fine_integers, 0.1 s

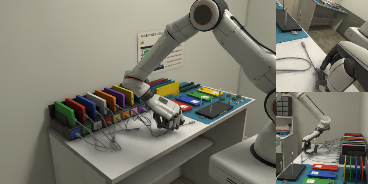R 522 58 10, 6 -17 -98, -79 -61 6, 0, tips 24 51 155, 26 77 156, 9 64 90, -15 61 80, -32 60 73. Base. Camera -288 748 572, 79 -51 -34, -55 -84 -2
52165,5848,1015,27065,-13158,1974,0,2403,5149,15495,2636,7740,15612,937,6403,8952,-1479,6086,7959,-3176,5986,7253,0,0,0

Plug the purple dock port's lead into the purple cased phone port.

52483,6062,819,27223,-12802,2119,50,2496,5837,15167,2721,7263,15390,930,6408,9029,-1425,6054,7983,-3117,5980,7237,4,13,-1
